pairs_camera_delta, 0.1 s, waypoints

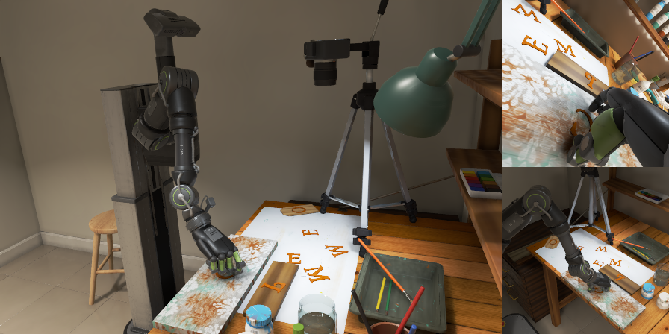R -64 264 954, 4 96 29, 78 15 -61, 32, tips 19 18 98, 19 82 98, 6 50 71, -12 46 64, -26 44 58. Camera 1310, -5 -96 -29

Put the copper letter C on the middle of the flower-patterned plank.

position x=+0 y=-5 z=-2 rotation rx=-0.1 ry=-0.4 rz=-0.2 grip=+6 thumb thumb_x=-2 thumb_y=-6 thumb_z=+7 index index_x=-2 index_y=+6 index_z=+7 middle middle_x=+0 middle_y=+0 middle_z=-1 ring ring_x=+0 ring_y=+0 ring_z=+0 little little_x=+0 little_y=+0 little_z=+0
